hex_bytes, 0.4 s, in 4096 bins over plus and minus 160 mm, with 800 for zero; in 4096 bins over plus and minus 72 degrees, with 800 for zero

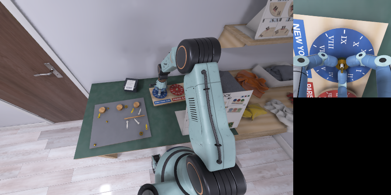R 116 683 525, 0 100 0, 23 0 97, 20, tips 0 -18 132, 16 8 132, -16 10 132. Base. Head -7 56. Camera 733, 0 83 56, 100 0 0

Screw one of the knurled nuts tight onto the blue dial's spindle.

8027FA802804800DA8F64800800800800800800800800800800800800800800
